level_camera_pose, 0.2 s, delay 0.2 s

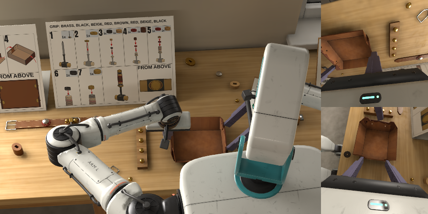R 200 1354 999, -52 86 -1, -1 0 100, 84. L 0 1347 995, -1 94 34, -100 0 -2, 0. Base. Camera 1407, -1 77 64, 100 2 0
R550839500448586499499500600084 L500837499499594534400500498000 B500500500

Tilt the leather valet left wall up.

R550841500450587499499500600084 L497836498498593536400499495025
